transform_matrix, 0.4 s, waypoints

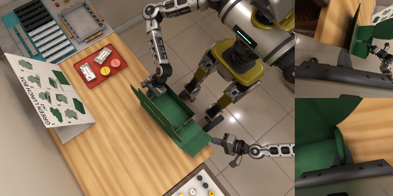R 483 -120 26, 44 3 -90, 9 -100 1, 9. L 364 238 26, 42 -73 -54, 6 -58 82, 0. Base. Camera 719 194 1038, -21 -29 -93, -81 58 0
right matrix: 0.892 0.088 0.443 0.483 0.081 -0.996 0.033 -0.120 0.445 0.007 -0.896 0.026; gripper: 0.009
left matrix: 0.904 0.057 0.424 0.364 0.376 -0.576 -0.725 0.238 0.203 0.815 -0.542 0.026; gripper: 0.000
base: 0.000 0.000 0.000

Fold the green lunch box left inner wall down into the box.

right matrix: 0.880 0.096 0.466 0.483 0.087 -0.995 0.041 -0.120 0.468 0.005 -0.884 0.017; gripper: 0.008
left matrix: 0.858 0.060 0.510 0.398 0.449 -0.569 -0.689 0.206 0.249 0.820 -0.516 0.075; gripper: 0.025
